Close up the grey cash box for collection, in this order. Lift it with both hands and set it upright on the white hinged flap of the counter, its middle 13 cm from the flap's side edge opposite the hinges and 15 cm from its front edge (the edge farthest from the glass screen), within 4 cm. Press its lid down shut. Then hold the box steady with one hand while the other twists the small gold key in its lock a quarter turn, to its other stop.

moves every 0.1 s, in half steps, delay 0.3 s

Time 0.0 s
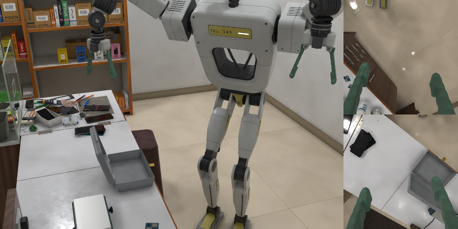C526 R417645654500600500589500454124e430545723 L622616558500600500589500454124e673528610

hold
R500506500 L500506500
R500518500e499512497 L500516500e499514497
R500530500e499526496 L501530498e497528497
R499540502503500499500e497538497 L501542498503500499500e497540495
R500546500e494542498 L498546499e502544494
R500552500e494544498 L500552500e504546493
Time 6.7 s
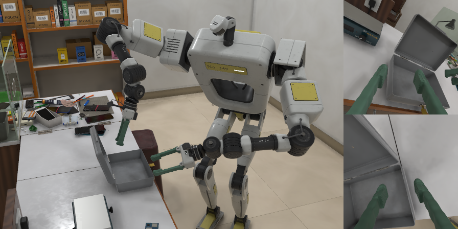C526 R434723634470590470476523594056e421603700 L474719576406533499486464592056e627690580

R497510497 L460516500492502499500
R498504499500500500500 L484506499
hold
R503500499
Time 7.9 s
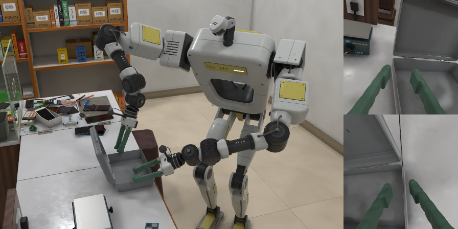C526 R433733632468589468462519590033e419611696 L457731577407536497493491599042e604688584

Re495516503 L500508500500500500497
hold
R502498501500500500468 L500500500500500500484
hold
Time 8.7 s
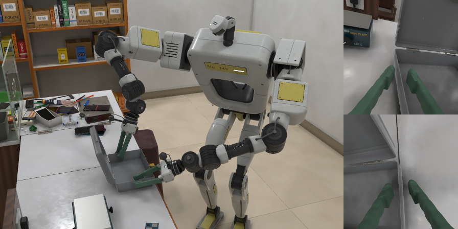C526 R433740632468589468462519591029e418619694 L457738577407536497493491599026e603691587

hold
hold
L500500500500500500474
hold
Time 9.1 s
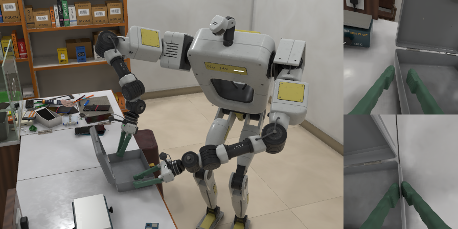C526 R433740632468589468463519591003e418619694 L457738577407536497493490599026e603691587

hold
hold
R500500500
hold
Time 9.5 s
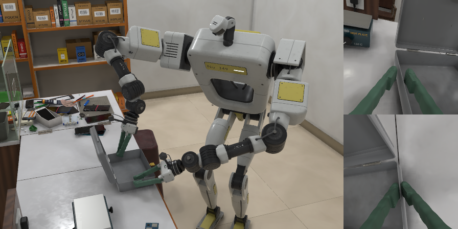C526 R433740632468589468463519591002e418619694 L457738577407536497493490599010e603691587

hold
R500494500 L500494500
R500486500 L500486500
R500474500 L501474498
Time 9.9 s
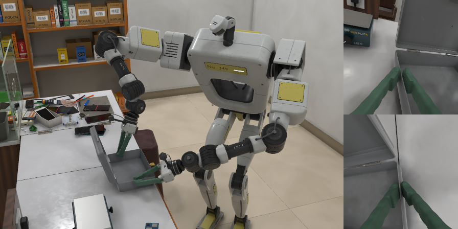C526 R433740632468589468463519591002e418619694 L457738577407536497492489599004e603692587

R502462501 L502464501
R502466501 L504468501
R502476501 L503482499
hold
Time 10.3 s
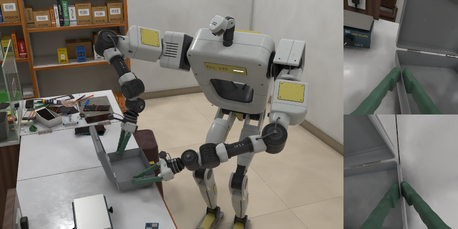C526 R433738632468589468464519591002e418617695 L456736577407537497492488599004e603691586

hold
R501492504 L501496504
R493478523 L493482521
R482464543 L483468541
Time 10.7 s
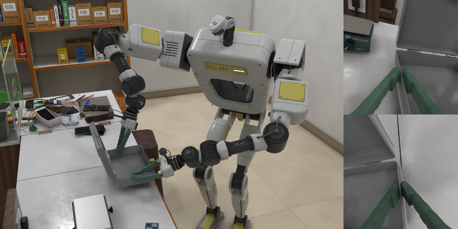C526 R433734632468589468464519591002e419614696 L456732577407536497492487599004e604689585

R472460562 L470464562
R463464576 L464468575
R460472586 L458474585
R459476590500498500500 L458480587494506500500
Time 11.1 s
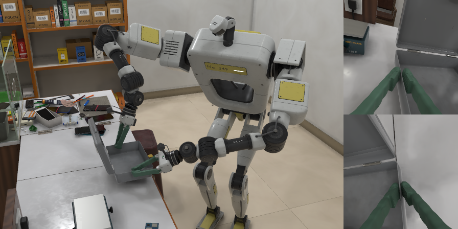C526 R430730638468589468463519591002e417613702 L454728582407536497492488599004e603689585

R463482585 L461486582
R468486576e503564631 L466490573
R469490570 L468494568
R471494564501500503500 L471496560494506500500
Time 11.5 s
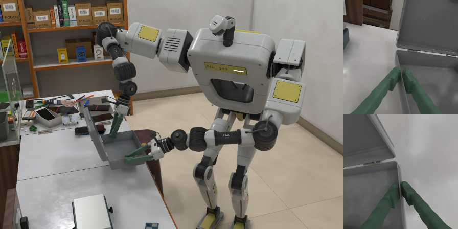C526 R421725656468589468464520591002e413615730 L444723600407537497492487599004e594690590

R476498557 L474500557
R477500553 L475502553
R474504557500498500500e548614588 L473508559
R470512568e562602591 L468514568494506500500
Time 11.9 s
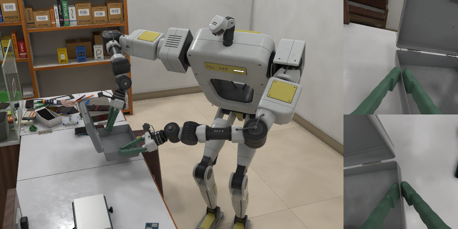C526 R415724671468589469465519591002e415631758 L437722614407537498493488599004e586691597

R468522574e567574586 L466524573
R474538563e561550572 L472540561
R482550543e548538549 L482554543
R491546520501498503500e528526526 L491552520
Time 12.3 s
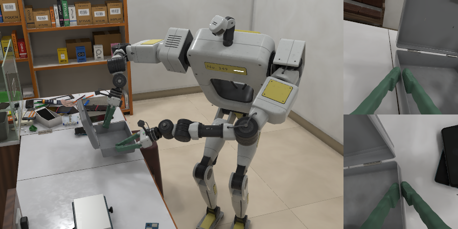C526 R408727684468589469465519592002e425653777 L431725628407537499494488599004e578692605

R498534506e512514508 L498538506
R500518500e504504501 L503522499
R501512498500496500520 L504514499494504500520
hold
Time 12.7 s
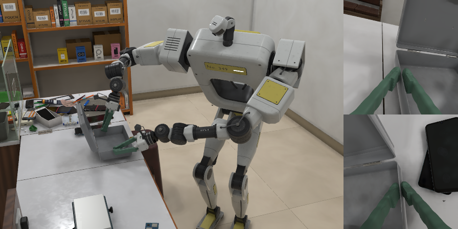C526 R404738692467589469466520592002e435663788 L427736635407537499494488599004e573696615

R502504501
R500504500502498501500
hold
R503498499
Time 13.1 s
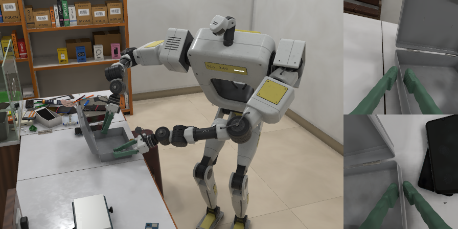C526 R404740692468589468465520591017e436664789 L427738636407536499495489599021e573696616

hold
R500500500
hold
hold
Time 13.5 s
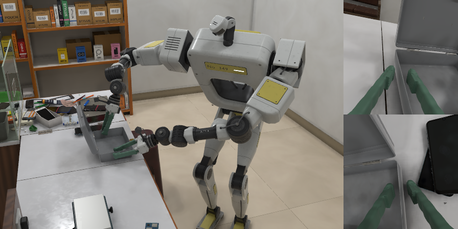C526 R405741692468589469464519591026e435663788 L427738635407536499496490599026e573696616

R500496500 L500498500
R497472501 L500490500
R492446504496502499500e499480504 L501478498
R480426510487516489500e513492519 L503468499
R470420516474530477510e528492532 L504464499
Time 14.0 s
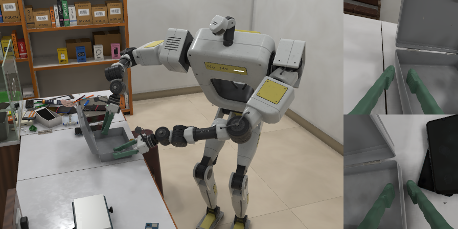C526 R405740692468589469464519591026e435663788 L427738635407536499496491599026e573696616

R460426519465540466500e533478542 L504466499
R455436522462546461519e532474539 L505470497
R452446518461548456500e527494527 L508474496
R455454515463546453511e517504514 L508476496
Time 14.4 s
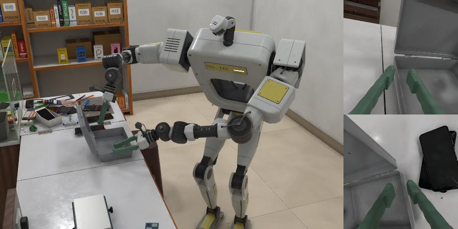C526 R400724694472588461481535592027e438661792 L428731635407536499496491599026e573694613

R458464512466544449500e508494509 L507478498
R459470510468544448509e499492502 L507478498
R460474506469542444500 L510482495
R463474503472540443505 L512480495
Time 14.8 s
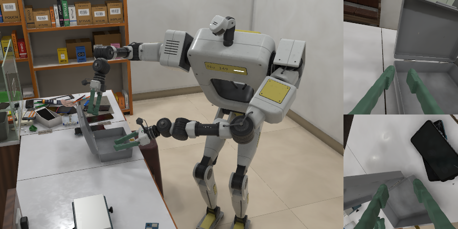C526 R390713698485582444527557577053e444659798 L429726635407536499496491599026e575693609

R466478500475538440500 L512482495
R469482492478536438500 L514482494500500500491
R474486483481534435500 L519480493
R482488469484528438500 L524476491500500500480
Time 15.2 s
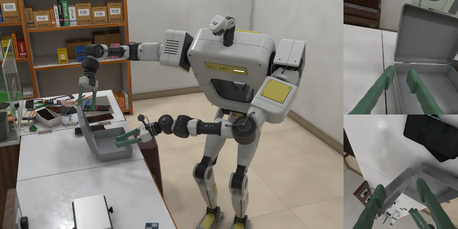C526 R382707699499571430571550549066e442658797 L431721634407536499496490599026e576692607

R498496441489518461500 L534476486
R513502418 L540478485500500500483
R522504425 L534484486
R519504447 L521490492
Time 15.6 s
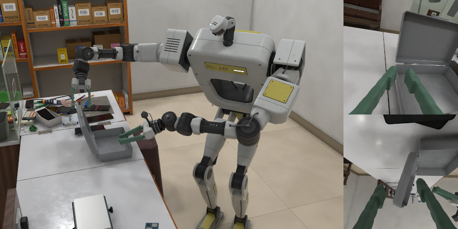C526 R377704694511558420595516525066e435658790 L436717632407536499495491599011e580692603

R510506474 L509496499
hold
R500500500 L500500500
hold
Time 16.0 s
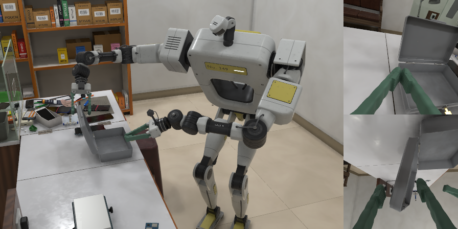C526 R381705680512558419596514524066e433660786 L442714630407536499495491599000e585692598

R502498501499498502494
R515492507500494506500 L498500499
R529486513498490514484 L496502499
R544482520498486520500
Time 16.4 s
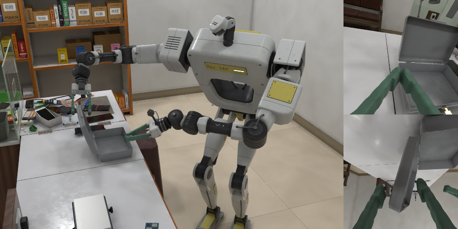C526 R381705680511558419596515524066e433660786 L443714630407536499495491599000e586692597

R555484524497484524484
R566490525495480528500e547518542
R571498527495478528500e552520542
R563506520495478528500
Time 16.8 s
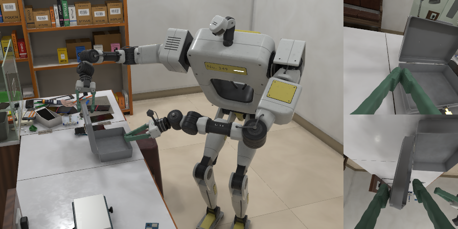C526 R388702683511558419591526531048e437662790 L442714629407536499496491599000e586692597

R550512514495478528500
R541516511495478528500
R537518510495478530500
R536520507495478530500
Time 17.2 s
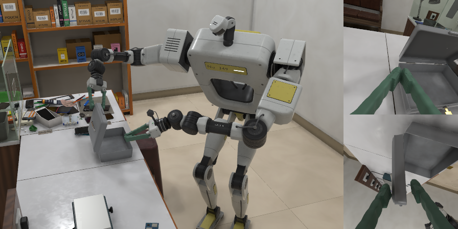C526 R402702688511558419578546543042e447667798 L442714629407536499496491599000e586691597

R534522506495478528503
R532524506497480529500
R532528506497480530505
R532530506495478530500
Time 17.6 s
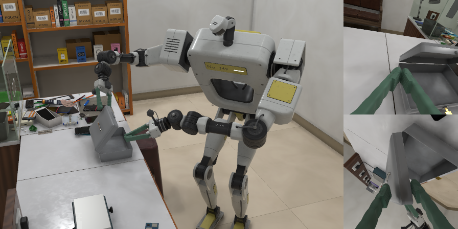C526 R410706690511557419558562552042e454670802 L442714630407536499495491599000e586692597

R532532506495478528500
R529536507495480528500
R527538507495480530500
R523540505495480528500
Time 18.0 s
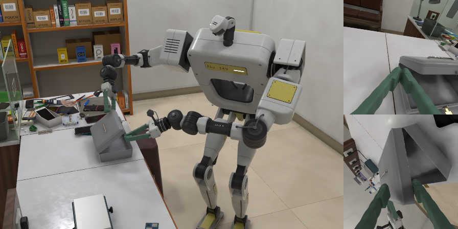C526 R417712691511557419534574557047e460672806 L442714629407536499495491599000e586692597

R520538504497482524500
R514532502498486520500
R509526505499488516500 L499498504
R502514513 L492498525
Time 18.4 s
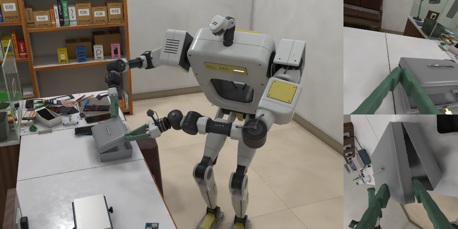C526 R422721692511557419509581558047e466674808 L442714629407536499495491599000e586691597

R494504525 L484498550
R488498538 L476502574
R486496544 L471506585
R487496540 L473518584
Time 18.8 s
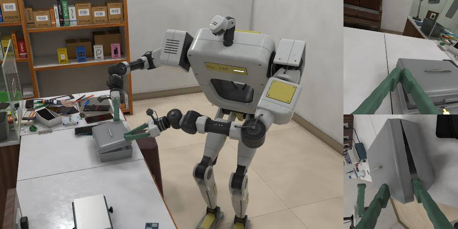C526 R424726694511557419498582557047e468675809 L441714633407537499496491599000e584692598

R490496531 L478528569
R495498517 L486534546
L492534527
L496534511
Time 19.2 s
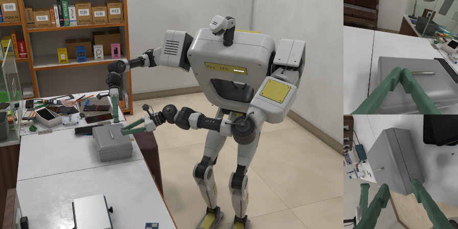C526 R421725703511557419498582557047e471672811 L435717650407537499495491599000e576693608

L499530504
R500500500 L500528500
L502526501
L502528501
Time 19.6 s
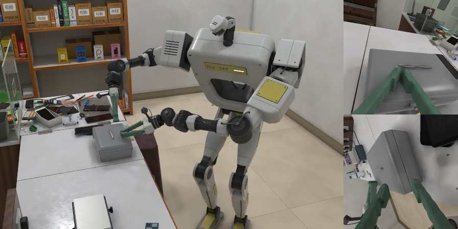C526 R420725704511557419498582557047e471671811 L434724655407537499495491599000e573695614

hold
hold
hold
hold
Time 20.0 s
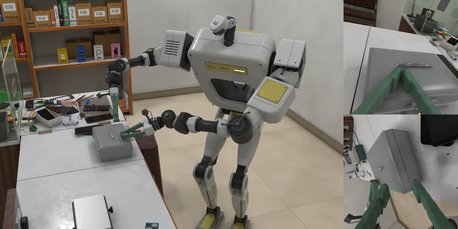C526 R421724704511557419498582557047e471671812 L434725655406534499495490599000e573696615

R496504499
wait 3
R508506509501514490500 L502522501
R518514516500530479500 L500518500
R526516519499544470500
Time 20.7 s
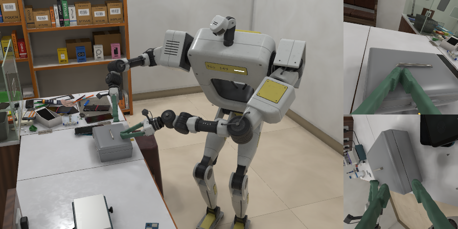C526 R420725704511557419498582557047e471671811 L434725655406534499495491599000e573696615

R529516515498550466500
R529516509494556460500
R529516503490560457500
R529516501487562454500
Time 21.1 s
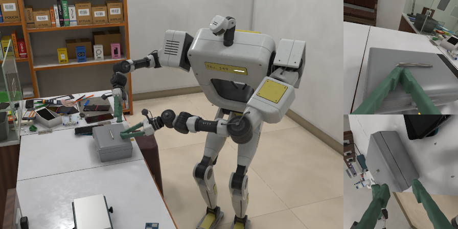C526 R424727707503556418520581556047e482676813 L433725655406535499495491599000e573696614

R528514498483560455495
R527514494478558455500
R524512491476558457492e607526467
R523512488474558456500e597500478
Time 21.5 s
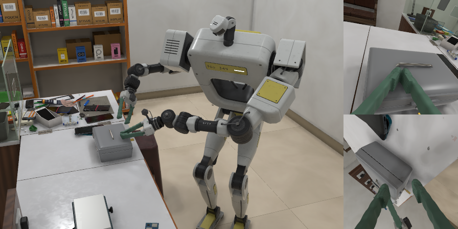C526 R430730708483553417564570532047e506685812 L433725655406535499495491599000e573696615

R520510490473552460500e578478493
R513506493481532475500e536466511
R504504499492512491500e496458526
Re475456532
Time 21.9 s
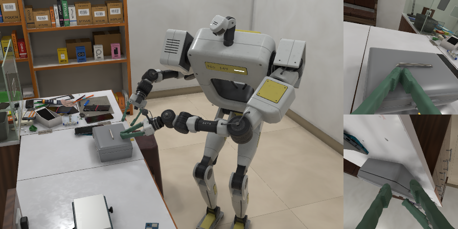C526 R436732706464548420588546488039e529690806 L433725655406535499495491599000e573696615

Re469456532
R498502499500500500497e468458530
R506504495489516488500e507486504
R514508488473538473493e552510481
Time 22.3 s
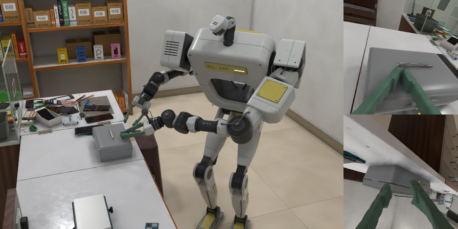C526 R438733706457545422589534471039e531682810 L433725655406535499495491599000e573696614

R520508483463550465500e568516471
R521508481458552461496e565516468
R521508481453550462500e563518465
R519510479450548465497e556524461
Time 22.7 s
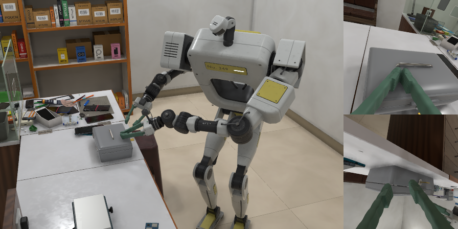C526 R440734705452543424587522457032e532678812 L433725655406535499495491599000e573696614

R518510476448546467500e549530457
R518508476447544469496e551532451
R519508474444542472500e542536448
R517508472441540473500e546538441
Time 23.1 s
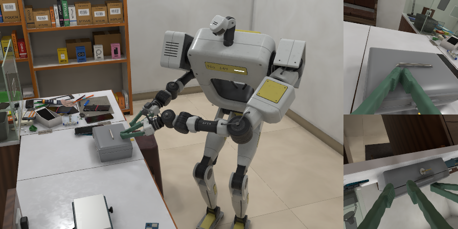C526 R444735701435534432566480427025e545682805 L433725655406535499495491599000e573696615

R511506478457528482500e526530458
R503504490482512492500e491514495
Re467502523
Re456502528
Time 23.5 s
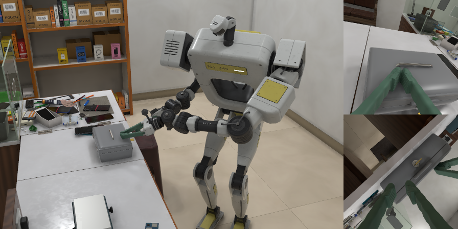C526 R449737695421523443533437429021e555690793 L433725655406535499495491599000e573696614

Re454502527
Re452504525
R502502492487508496497e482516498
R509504478460522487500e530536453
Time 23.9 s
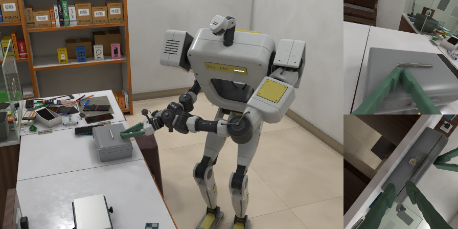C526 R449737694419521446526431433021e550692795 L433725655406535499495491599000e573696614

R510504474456526486500e540540441
R505504485475514492500e507524473
Re475510505
Re465506516
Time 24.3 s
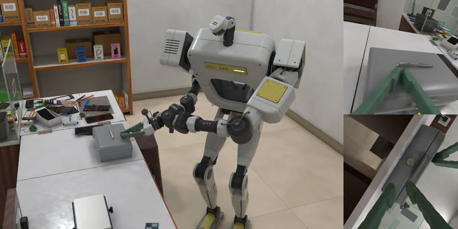C526 R450738692416518449519421441020e548695794 L433725655406535499495491599000e573696614

R501502492487508496500e486518491
R506504475459520489500e516540449
R508508461442526486500e520556424
R506508454438526489500e496566421
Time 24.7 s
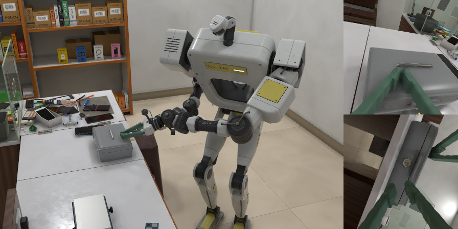C526 R451738690413515452513415449018e545699792 L433725655406535499495491599000e573696614

R502506454450520493500e476562430
R498508453468512494500e473552441
R497506463484506497500e480534458
Re490516480
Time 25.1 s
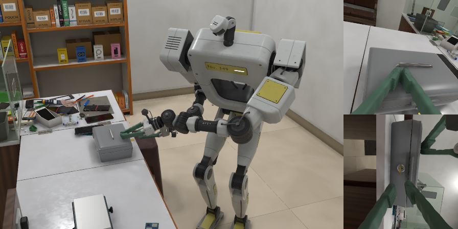C526 R453739683407507463500401483018e546709779 L433725655406535499495491599000e573696615

hold
hold
hold
hold
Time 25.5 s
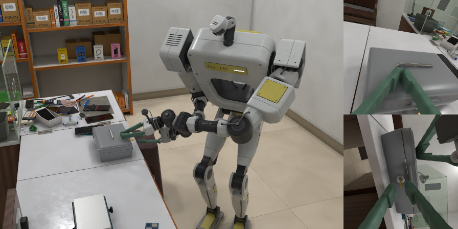C526 R453740676405503468497400499018e542717770 L433725655406535499495491599000e573696615

R487502494501500496500
R478502491502500494500
R470504488502500492500
R468506488503500490500
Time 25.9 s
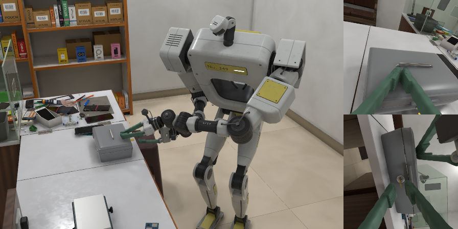C526 R453740676405504468497400498018e542717771 L433725655406535499495491599000e573696615

R470504488
R478502491501500496500
R489502496
hold
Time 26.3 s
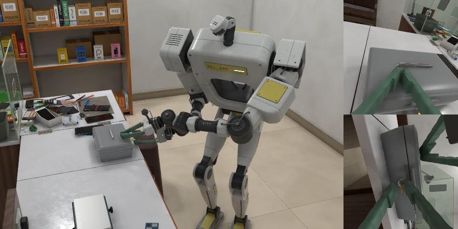C526 R446741673406509468491400497018e540719768 L433725655406535499495491599000e573696614

R498502499
R498502499500500500482
hold
hold
hold
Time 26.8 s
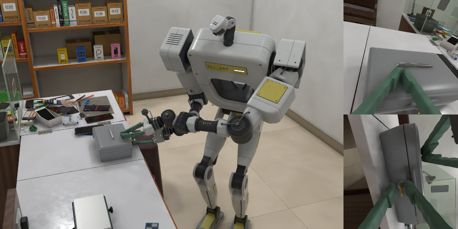C526 R444741673406510468490401497018e538721767 L433725655406535499495491599000e573696615

hold
hold
R500504500529498509500
R500504500559494519500e480506504
